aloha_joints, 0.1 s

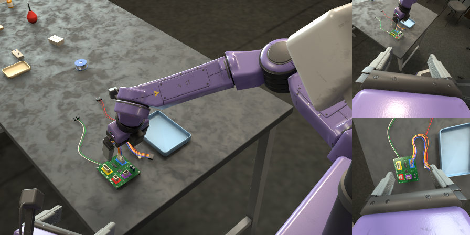R joints 101 27 64 79 65 71 41, 650 -148 97, 36 -4 -93, -10 -100 0, 94. L joints 146 84 43 137 110 45 -38, 418 132 284, 33 -77 -56, -92 -39 -1, 94. Torso joints 736. Camera 26 303 888, 51 -53 -68, -74 -67 -2
[2.548, 1.461, 0.749, 2.386, 1.916, 0.791, -0.671, 1.00, 1.758, 0.477, 1.124, 1.377, 1.137, 1.240, 0.714, 1.00, 0.736]

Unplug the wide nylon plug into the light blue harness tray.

[2.548, 1.460, 0.749, 2.386, 1.916, 0.791, -0.671, 1.00, 1.741, 0.463, 1.124, 1.349, 1.137, 1.232, 0.715, 0.57, 0.736]
